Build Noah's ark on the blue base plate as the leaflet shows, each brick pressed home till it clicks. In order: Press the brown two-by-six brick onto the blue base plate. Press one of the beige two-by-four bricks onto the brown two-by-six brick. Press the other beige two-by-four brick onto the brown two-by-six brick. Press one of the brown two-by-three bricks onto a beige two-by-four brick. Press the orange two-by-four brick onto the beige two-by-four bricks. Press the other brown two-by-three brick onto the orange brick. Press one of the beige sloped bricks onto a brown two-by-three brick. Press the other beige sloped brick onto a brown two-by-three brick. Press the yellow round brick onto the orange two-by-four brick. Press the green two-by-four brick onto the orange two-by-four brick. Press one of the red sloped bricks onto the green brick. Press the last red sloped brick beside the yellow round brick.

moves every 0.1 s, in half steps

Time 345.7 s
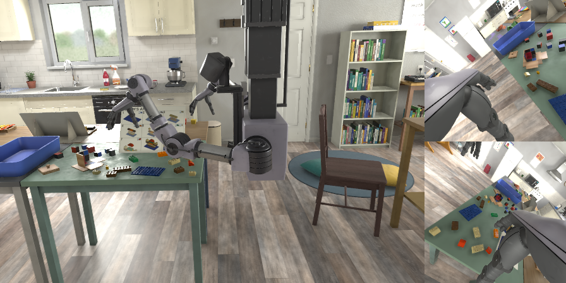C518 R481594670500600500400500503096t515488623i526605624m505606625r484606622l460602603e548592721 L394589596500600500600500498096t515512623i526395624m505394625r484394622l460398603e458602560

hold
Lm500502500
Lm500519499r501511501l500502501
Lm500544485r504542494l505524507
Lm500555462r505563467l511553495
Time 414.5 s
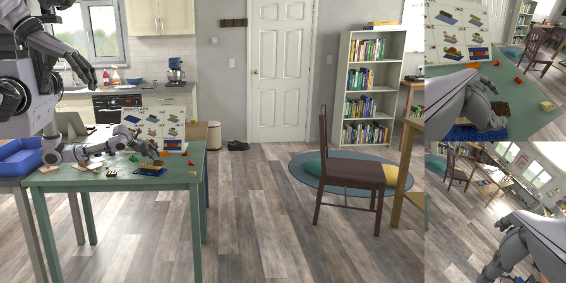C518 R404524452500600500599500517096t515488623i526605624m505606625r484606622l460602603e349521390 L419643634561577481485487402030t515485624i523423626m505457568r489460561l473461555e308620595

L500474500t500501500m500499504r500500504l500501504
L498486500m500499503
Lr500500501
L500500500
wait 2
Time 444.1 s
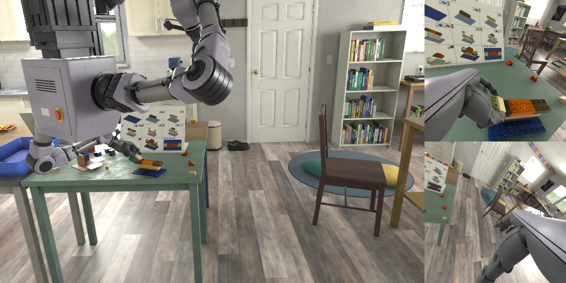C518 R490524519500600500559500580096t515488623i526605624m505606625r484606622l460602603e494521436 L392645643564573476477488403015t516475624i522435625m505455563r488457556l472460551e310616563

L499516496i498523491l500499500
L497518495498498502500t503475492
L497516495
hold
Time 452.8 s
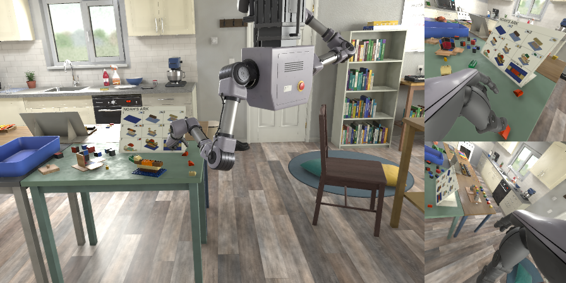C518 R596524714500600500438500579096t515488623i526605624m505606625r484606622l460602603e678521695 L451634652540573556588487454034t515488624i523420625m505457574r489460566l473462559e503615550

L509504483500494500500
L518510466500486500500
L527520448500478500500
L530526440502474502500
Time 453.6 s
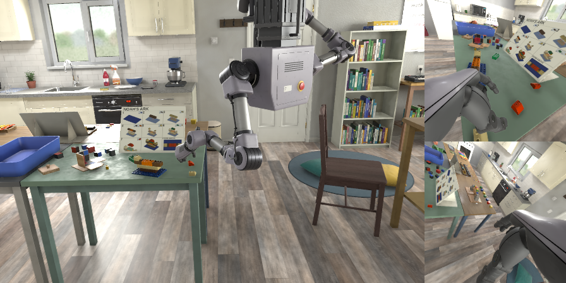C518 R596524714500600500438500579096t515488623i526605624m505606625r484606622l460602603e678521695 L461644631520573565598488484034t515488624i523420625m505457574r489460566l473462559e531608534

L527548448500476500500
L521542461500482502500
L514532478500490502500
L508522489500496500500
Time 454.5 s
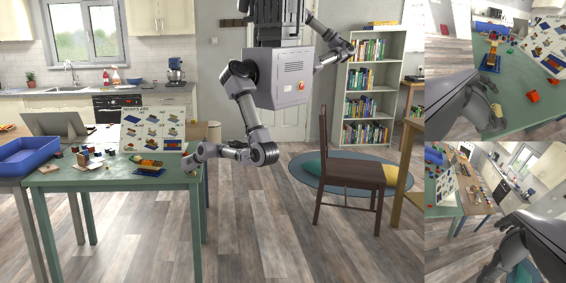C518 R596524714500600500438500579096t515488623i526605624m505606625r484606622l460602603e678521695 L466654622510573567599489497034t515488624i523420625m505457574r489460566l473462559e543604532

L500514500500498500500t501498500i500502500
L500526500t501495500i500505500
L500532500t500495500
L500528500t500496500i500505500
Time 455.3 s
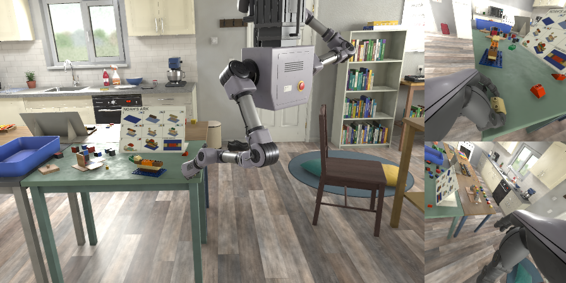C518 R596524714500600500438500579096t515488623i526605624m505606625r484606622l460602603e678521695 L466662622510573567599489498022t515480624i523429625m505457574r489460566l473462559e544605534

Lt500496500i500504500
Lt500496500i500504500
Lt500496500i500504500
Lt500496500i500504500
Lt500498499i500503499
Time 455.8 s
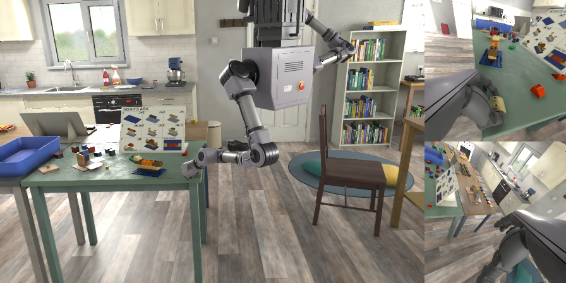C518 R596524714500600500438500579096t515488623i526605624m505606625r484606622l460602603e678521695 L466662622510573567599489498016t515476624i522433626m505457574r489460566l473462559e544606535

Lt500494499i499507498m500500498r500500498l500500498
L500498500t501489498i499511497m500500497r500500497
L498488500t501489498i499510497m500500497l500500497
L496474497500496500500t502488497i499511497m500500497r500500497
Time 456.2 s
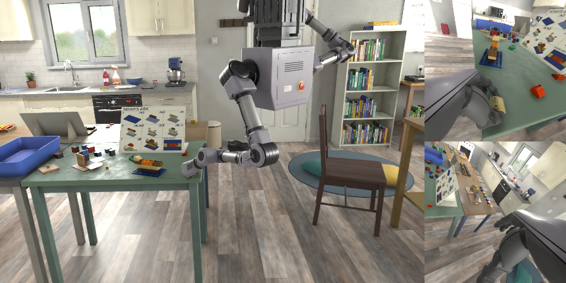C518 R596524714500600500438500579096t515488623i526605624m505606625r484606622l460602603e678521695 L466661622510573567599489498015t514476624i522434625m505456571r489460563l473462557e544605534

L493464495500490500500m500500497r500500497l500500498
L487462492500484500500m500500497l500500498
L479464490502476500500t502489498m500500497r500500497l500500498
L476468488502470500500
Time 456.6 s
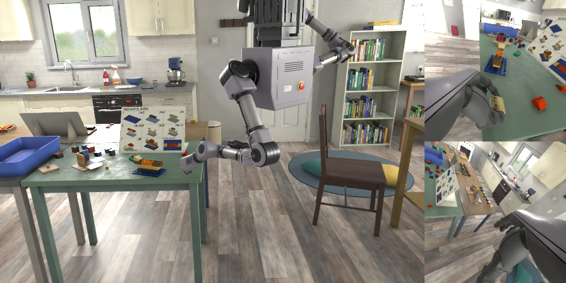C518 R596524714500600500438500579096t515488623i526605624m505606625r484606622l460602603e678521695 L463653620502573568599489510015t514475624i522434625m505456567r489460560l473462555e545605534

L472474485500464500500m500500497r500499497l500499498
L470476485500464500500
L470476485500462500500
L470478485500462502500m500499498r500499499l500499498
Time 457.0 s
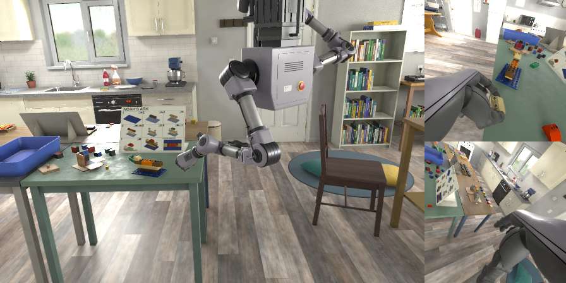C518 R596524714500600500438500579096t515488623i526605624m505606625r484606622l460602603e678521695 L456647617484573567593488536015t514475624i522434625m505456565r488459557l473461553e546607538

L470480487500462502500
L468482487500464500500
L468482487500464500500
L468482487498462500500
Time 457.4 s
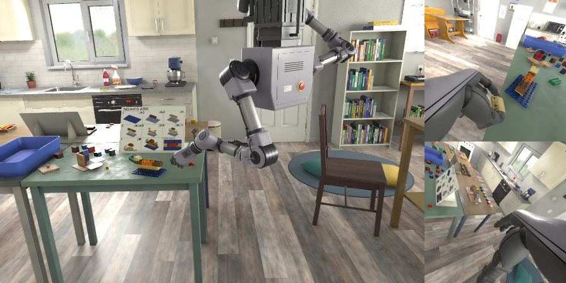C518 R596524714500600500438500579096t515488623i526605624m505606625r484606622l460602603e678521695 L449644614468573561582488557015t514475624i522434625m505455563r488458557l472461551e545610544

L470486487498462500500
L470488487500462500500
L468488487500464500500
L467488488500464500500
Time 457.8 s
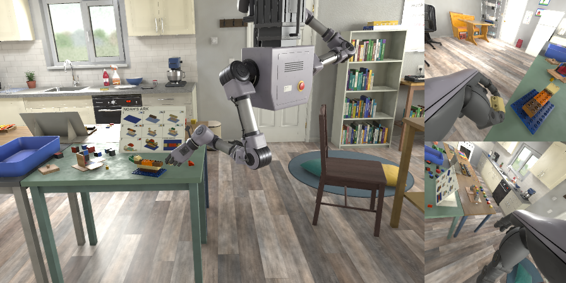C518 R596524714500600500438500579096t515488623i526605624m505606625r484606622l460602603e678521695 L441640610451573548560489579015t514475624i522434625m505455563r488458557l472461551e539615552

L467490488500462500500
L469494489498464500500
L471494489498466500500t503489498r500499499l500499500
L473494489500470500500
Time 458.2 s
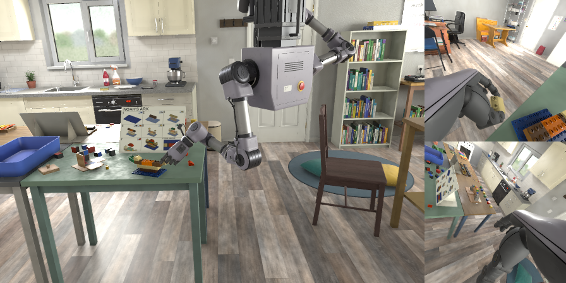C518 R596524714500600500438500579096t515488623i526605624m505606625r484606622l460602603e678521695 L434638607440573533538489592015t514475624i522434625m505455563r488458556l472460551e530619560

L481496493500478500500
L487498494500486500500
hold
L498500500498498500500
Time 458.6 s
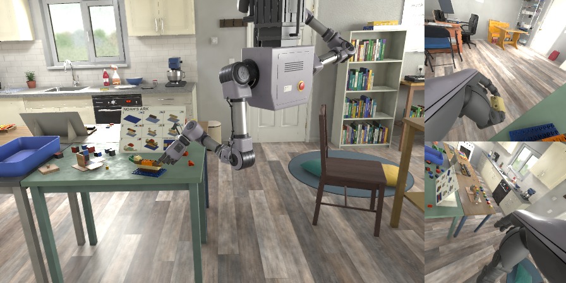C518 R596524714500600500438500579096t515488623i526605624m505606625r484606622l460602603e678521695 L431638605437573526526488596015t515475624i522434625m505455563r488457556l472460551e525620563

hold
hold
B501500500
B509497500
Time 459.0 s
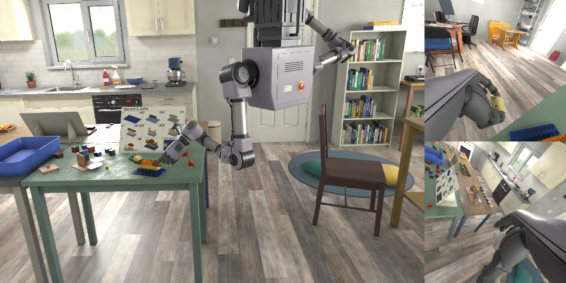C518 R596524714500600500438500579096t515488623i526605624m505606625r484606622l460602603e678521695 L431638605437573525526489596015t515475624i522434625m505455563r488457556l472460551e525620564

B523491501
L497500504502500500500 B537484502
B545481502
L500500502 B545481502
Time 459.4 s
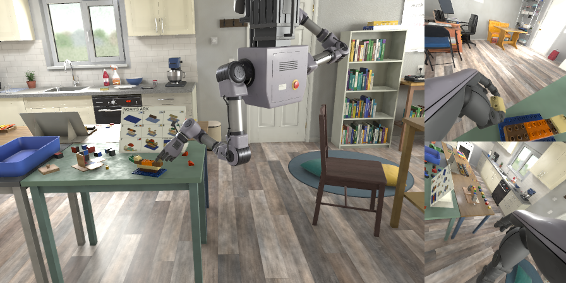C518 R592524728500600500438500579096t515488623i526605624m505606625r484606622l460602603e673521709 L427638619437573526526489596015t515475624i522434625m505455563r488457556l472460551e521620577

B537485502
B523491501
hold
hold
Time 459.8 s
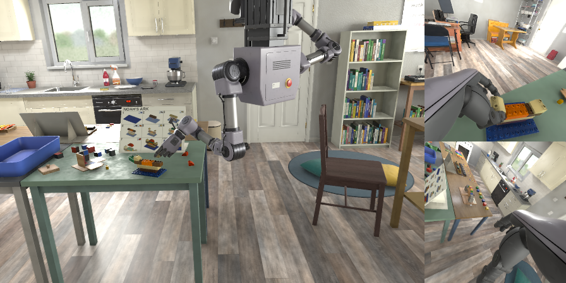C518 R588523740500600500438500578096t515488623i526605624m505606625r484606622l460602603e670521721 L423638630436573526525489596015t515475624i522434625m505455563r488457556l472460551e518620589

hold
hold
hold
hold
L500506500
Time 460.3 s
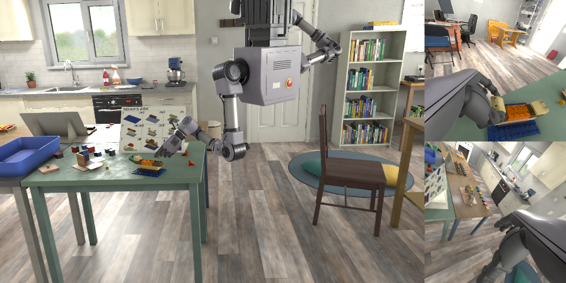C518 R588524739500600500438500578096t515488623i526605624m505606625r484606622l460602603e670521720 L424638629437573526526489596015t515475624i522434625m505455563r488457556l472460551e518620588

L500514500
L502518500
L502518502
L500516502
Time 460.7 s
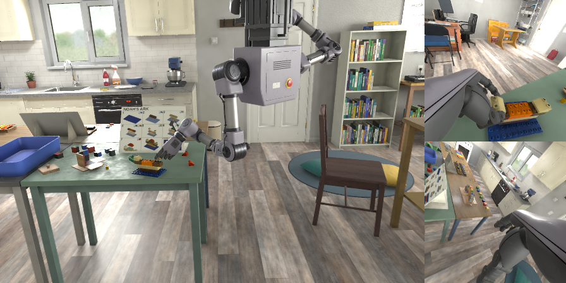C518 R588524739500600500438500578096t515488623i526605624m505606625r484606622l460602603e670521720 L424641630437573525526489596015t515475624i522434625m505455563r488457556l472460551e519620588

L500512500
hold
hold
L500500500
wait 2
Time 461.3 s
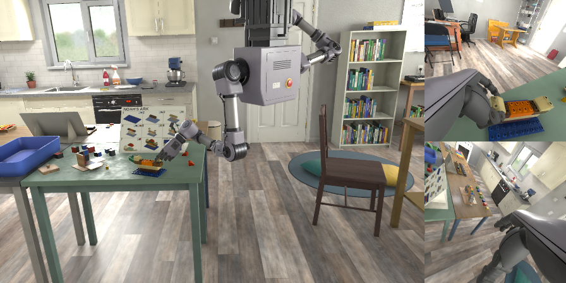C518 R588524739500600500438500578096t515488623i526605624m505606625r484606622l460602603e670521720 L424643630437573525525489596015t515475624i522434625m505455563r488457556l472460551e519620588

L500504502500498498500
L498508502
L498512502500498498500
L500512500
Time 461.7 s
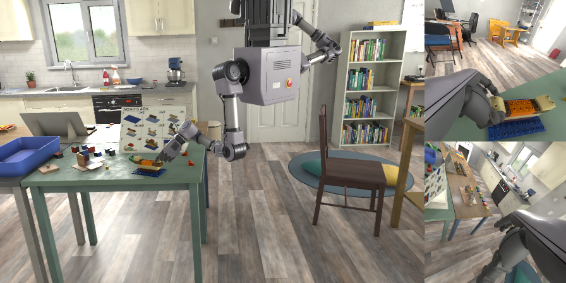C518 R588524739500600500438500578096t515488623i526605624m505606625r484606622l460602603e670521720 L424645630437574525524488596015t515475624i522434625m505455563r488457556l472460551e518620588

hold
hold
hold
L502508502t502482495i498517494r500500501
L502514502500496500500t503475492i498524491
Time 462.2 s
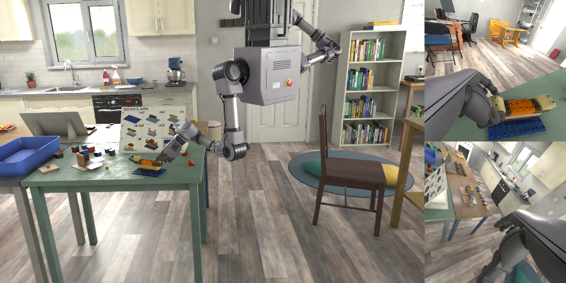C518 R588524739500600500438500578096t515488623i526605624m505606625r484606622l460602603e670521720 L424645630437573525524488596015t516475624i522434625m505455563r488457556l472460551e519620589

L504518503500496498500t503475492
L504518503
L504518503r500500499
L504514503
